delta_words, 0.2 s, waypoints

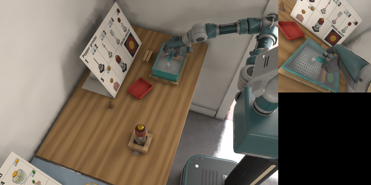R 173 1114 1004, -6 100 1, -94 -6 33, 10, tips 15 36 123, 23 61 125, 6 61 125, -10 43 56, -22 42 51. Base. Camera 1205, 0 82 57, 100 0 0

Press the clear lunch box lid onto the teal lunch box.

R right 2 down 9 tipaway 0 close 10t502527489i498484494m499484493r500499500l500500500 B500500500
